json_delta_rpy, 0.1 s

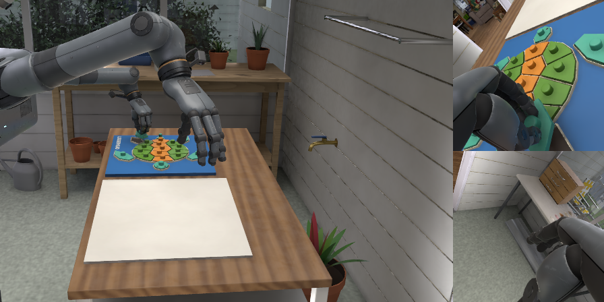R 739 -430 1230, 0 0 -100, 69 -72 0, 96, tips 17 -13 122, 29 106 123, 6 107 125, -18 107 121. L 321 678 878, 2 -2 -100, -80 60 -3, 11, tips 16 -32 123, 25 -61 125, 6 -59 124, -13 -42 57. Base. Camera 870 -1325 1560, -8 93 -35, 99 10 4

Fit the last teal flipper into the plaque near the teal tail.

{"right": {"position": {"x": 0.0, "y": 0.3, "z": 0.1}}, "left": {"position": {"x": -7.0, "y": 7.2, "z": -6.2}, "rotation": {"roll": 0.1, "pitch": -0.1, "yaw": 0.4}, "grip": 0.00}}
